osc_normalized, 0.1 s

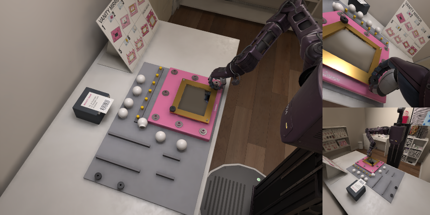R 336 -267 65, -10 3 -99, 97 -23 -10, 19, tips 11 23 104, 20 55 105, 5 55 105, -9 36 47, -18 35 43. Base. Camera 380 521 943, 14 -56 -82, -95 -31 4

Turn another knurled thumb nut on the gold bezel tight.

[-0.001, -0.002, -0.003, -0.001, 0.004, 0.021, 0.48, -0.002, -0.023, 0.004, 0.000, 0.016, 0.003, 0.000, 0.016, 0.003, 0.000, 0.000, 0.000, 0.000, 0.000, 0.000, 0.000, 0.000, 0.000]
